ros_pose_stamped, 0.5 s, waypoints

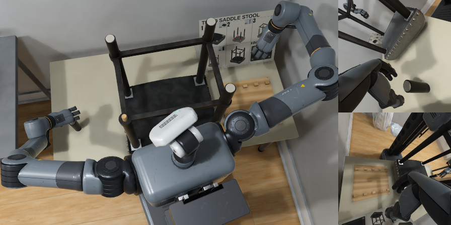R 416 -549 372, 27 -25 -93, -52 78 -36, 53, tips 17 12 123, 27 81 124, 6 81 124, -16 82 121. L 514 376 148, 41 0 -91, -3 100 -2, 53, tips 17 -12 123, 27 -81 125, 6 -81 125, -16 -81 121. Base. Camera -111 105 1550, 32 -12 -94, -37 -93 0
right_pose: {position: {x: 0.4161, y: -0.5487, z: 0.3721}, orientation: {x: -0.292, y: 0.938, z: -0.161, w: 0.096}}
right_gripper: {position: 0.0525}
right_thumb: {thumb_x: 0.0167, thumb_y: 0.0122, thumb_z: 0.1232}
right_index: {index_x: 0.0267, index_y: 0.0809, index_z: 0.1242}
right_middle: {middle_x: 0.0056, middle_y: 0.0814, middle_z: 0.1241}
right_ring: {ring_x: -0.0157, ring_y: 0.0816, ring_z: 0.1208}
left_pose: {position: {x: 0.5136, y: 0.3758, z: 0.1475}, orientation: {x: -0.018, y: 0.978, z: -0.005, w: 0.208}}
left_gripper: {position: 0.0529}
left_thumb: {thumb_x: 0.0167, thumb_y: -0.0117, thumb_z: 0.1234}
left_index: {index_x: 0.0267, index_y: -0.0812, index_z: 0.1246}
left_middle: {middle_x: 0.0056, middle_y: -0.0811, middle_z: 0.1245}
left_ring: {ring_x: -0.0157, ring_y: -0.0813, ring_z: 0.1214}
base: {forward: 0.0000, left: 0.0000, turn_left: 0.000}

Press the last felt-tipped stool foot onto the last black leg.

right_pose: {position: {x: 0.4160, y: -0.5490, z: 0.3719}, orientation: {x: -0.292, y: 0.938, z: -0.161, w: 0.096}}
right_gripper: {position: 0.0526}
right_thumb: {thumb_x: 0.0168, thumb_y: 0.0118, thumb_z: 0.1229}
right_index: {index_x: 0.0264, index_y: 0.0812, index_z: 0.1243}
right_middle: {middle_x: 0.0056, middle_y: 0.0808, middle_z: 0.1241}
right_ring: {ring_x: -0.0157, ring_y: 0.0816, ring_z: 0.1207}
left_pose: {position: {x: 0.5130, y: 0.3760, z: 0.1398}, orientation: {x: -0.019, y: 0.977, z: 0.004, w: 0.212}}
left_gripper: {position: 0.0532}
left_thumb: {thumb_x: 0.0168, thumb_y: -0.0118, thumb_z: 0.1234}
left_index: {index_x: 0.0266, index_y: -0.0812, index_z: 0.1252}
left_middle: {middle_x: 0.0056, middle_y: -0.0815, middle_z: 0.1239}
left_ring: {ring_x: -0.0158, ring_y: -0.0815, ring_z: 0.1214}
